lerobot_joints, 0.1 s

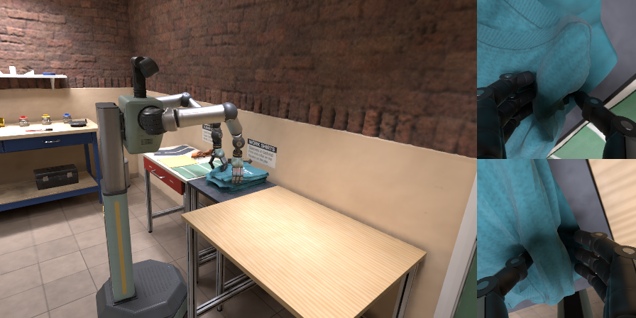R joints 100 14 -126 81 -57 17 -99, 577 -103 81, -4 3 -100, -24 -97 -2, 49, tips 0 -36 145, 23 30 147, 0 30 147, -23 30 147. L joints 99 21 -121 92 -57 7 114, 551 95 83, 3 -8 -100, -68 73 -8, 47, tips 0 32 145, 23 -35 146, 0 -33 146, -23 -36 146. Torso joints 791. Base. Camera -232 -1592 737, 46 83 -30, 88 -47 4
{"right_j1.pos": 99.9, "right_j2.pos": 14.4, "right_j3.pos": -126.0, "right_j4.pos": 80.7, "right_j5.pos": -57.3, "right_j6.pos": 17.4, "right_j7.pos": -98.6, "right_grip.pos": 39, "right_thumb_x.pos": 0.0, "right_thumb_y.pos": -36.3, "right_thumb_z.pos": 144.6, "right_index_x.pos": 23.0, "right_index_y.pos": 29.7, "right_index_z.pos": 146.8, "right_middle_x.pos": 0.0, "right_middle_y.pos": 30.0, "right_middle_z.pos": 146.8, "right_ring_x.pos": -23.0, "right_ring_y.pos": 29.9, "right_ring_z.pos": 146.8, "left_j1.pos": 98.9, "left_j2.pos": 20.8, "left_j3.pos": -121.3, "left_j4.pos": 92.0, "left_j5.pos": -56.7, "left_j6.pos": 7.3, "left_j7.pos": 114.1, "left_grip.pos": 38, "left_thumb_x.pos": 0.0, "left_thumb_y.pos": 31.9, "left_thumb_z.pos": 144.9, "left_index_x.pos": 23.0, "left_index_y.pos": -35.2, "left_index_z.pos": 145.9, "left_middle_x.pos": 0.0, "left_middle_y.pos": -33.3, "left_middle_z.pos": 146.0, "left_ring_x.pos": -23.0, "left_ring_y.pos": -36.1, "left_ring_z.pos": 146.3, "t1.pos": 790.8, "forward.pos": 0.0, "left.pos": 0.0, "turn_left.pos": 0.0}

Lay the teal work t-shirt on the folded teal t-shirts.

{"right_j1.pos": 99.7, "right_j2.pos": 14.2, "right_j3.pos": -126.3, "right_j4.pos": 80.5, "right_j5.pos": -57.3, "right_j6.pos": 17.4, "right_j7.pos": -98.8, "right_grip.pos": 50, "right_thumb_x.pos": 0.0, "right_thumb_y.pos": -47.2, "right_thumb_z.pos": 144.8, "right_index_x.pos": 23.0, "right_index_y.pos": 34.0, "right_index_z.pos": 146.8, "right_middle_x.pos": 0.0, "right_middle_y.pos": 34.3, "right_middle_z.pos": 146.7, "right_ring_x.pos": -23.0, "right_ring_y.pos": 34.4, "right_ring_z.pos": 146.8, "left_j1.pos": 98.8, "left_j2.pos": 21.0, "left_j3.pos": -121.4, "left_j4.pos": 92.1, "left_j5.pos": -56.8, "left_j6.pos": 7.4, "left_j7.pos": 113.9, "left_grip.pos": 44, "left_thumb_x.pos": 0.0, "left_thumb_y.pos": 36.4, "left_thumb_z.pos": 144.3, "left_index_x.pos": 23.0, "left_index_y.pos": -39.6, "left_index_z.pos": 145.5, "left_middle_x.pos": 0.0, "left_middle_y.pos": -36.8, "left_middle_z.pos": 145.6, "left_ring_x.pos": -23.0, "left_ring_y.pos": -44.8, "left_ring_z.pos": 146.5, "t1.pos": 790.4, "forward.pos": -0.2, "left.pos": -0.1, "turn_left.pos": 0.0}
